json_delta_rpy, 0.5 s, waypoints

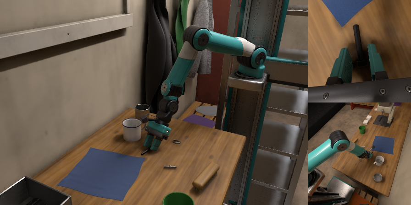R 721 -390 21, 57 -16 -81, -27 -96 0, 30. Camera 1586 52 671, -81 -41 -42, -45 89 2

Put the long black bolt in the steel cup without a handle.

{"arm": {"position": {"x": -1.0, "y": -0.7, "z": 7.1}, "rotation": {"roll": 0.0, "pitch": 0.4, "yaw": 0.3}, "grip": 0.00}}
